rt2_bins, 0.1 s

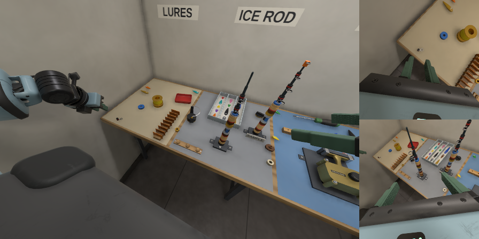R 457 -144 332, 54 57 -63, 73 -69 0, 110. L 421 539 149, 48 26 -84, 48 -88 1, 29. Base. Head 26 46. Camera 202 35 506, 63 30 -72, 44 -90 0

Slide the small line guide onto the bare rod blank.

0 128 128 128 128 128 128 0 135 131 118 128 128 142 188 128 128 128 128 128
